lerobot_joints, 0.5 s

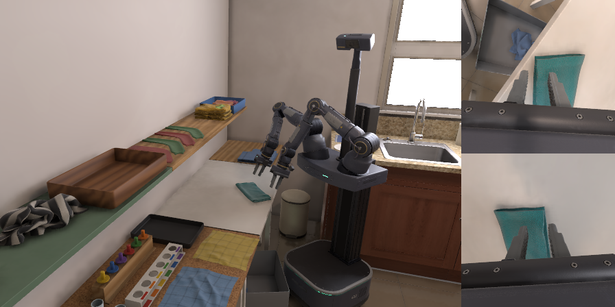R joints -86 -63 -125 132 -139 50 -19, 321 -391 817, 38 -13 -91, -89 20 -40, 30. L joints -76 82 -21 94 -32 18 -3, 347 -174 817, 41 2 -91, 90 -19 40, 30. Torso joints 592. Base. Camera 1532 1277 1670, -49 -81 -33, -86 51 1
{"right_j1.pos": -85.5, "right_j2.pos": -62.7, "right_j3.pos": -125.2, "right_j4.pos": 132.2, "right_j5.pos": -138.9, "right_j6.pos": 49.8, "right_j7.pos": -18.7, "right_grip.pos": 28, "left_j1.pos": -75.6, "left_j2.pos": 82.1, "left_j3.pos": -20.8, "left_j4.pos": 94.3, "left_j5.pos": -32.1, "left_j6.pos": 17.9, "left_j7.pos": -2.7, "left_grip.pos": 27, "t1.pos": 592.1, "forward.pos": 0.0, "left.pos": 0.0, "turn_left.pos": 0.0}

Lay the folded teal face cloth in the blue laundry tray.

{"right_j1.pos": -85.9, "right_j2.pos": -71.9, "right_j3.pos": -120.3, "right_j4.pos": 131.8, "right_j5.pos": -139.0, "right_j6.pos": 57.0, "right_j7.pos": -1.6, "right_grip.pos": 46, "left_j1.pos": -49.8, "left_j2.pos": 68.7, "left_j3.pos": -6.8, "left_j4.pos": 98.4, "left_j5.pos": -32.1, "left_j6.pos": 26.4, "left_j7.pos": -22.1, "left_grip.pos": 27, "t1.pos": 593.0, "forward.pos": 0.0, "left.pos": -0.1, "turn_left.pos": 0.0}
